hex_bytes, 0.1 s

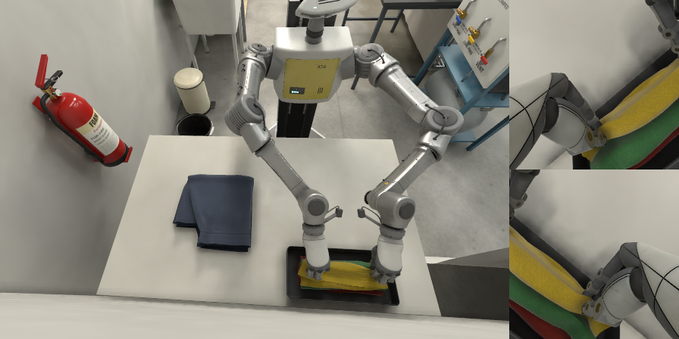R 163 834 90, -2 96 -29, 6 -29 -96, 3, tips 16 34 135, 24 53 135, 7 55 136, -11 52 131. L 342 834 80, -1 96 -29, 18 29 94, 5, tips 16 -34 136, 18 -55 135, 6 -56 136, -12 -52 131. Base. Camera 919, -4 87 49, 100 4 0

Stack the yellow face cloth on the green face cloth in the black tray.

7FD7E481381580380FFFF80080080080080080080080080080080080080E8248027D87FB7F3FFF800800800800800800800800800800800800800800800
